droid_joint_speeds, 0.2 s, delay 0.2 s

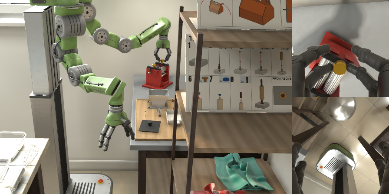R joints 52 -29 79 53 134 129 -138, 316 -492 87, 0 0 -100, -76 -65 0, 126, tips 18 -74 147, 18 74 147, -18 74 147, -18 -74 147. L joints 26 30 23 64 52 -148 -153, 556 468 170, 0 14 -99, 100 -7 -1, 35, tips 18 26 147, 18 -25 146, -18 -20 144, -18 19 144. Torso joints 808. Base. Camera 429 -1801 869, 1 92 -40, 100 0 2

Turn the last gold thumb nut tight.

[0.00, 0.00, 0.00, 0.00, 0.00, 0.00, 0.00, 0.00, 0.000, 0.000, 0.000, 0.000, 0.000, 0.000, 0.000, 0.000, 0.000, 0.000, 0.000, 0.000, -0.01, -0.04, 0.24, -0.29, 0.01, -0.09, 1.07, 0.70, 0.000, 0.000, 0.000, 0.000, 0.000, 0.000, 0.000, -0.012, 0.008, 0.000, 0.014, 0.011, 0.000, 0.000, 0.000, 0.00]
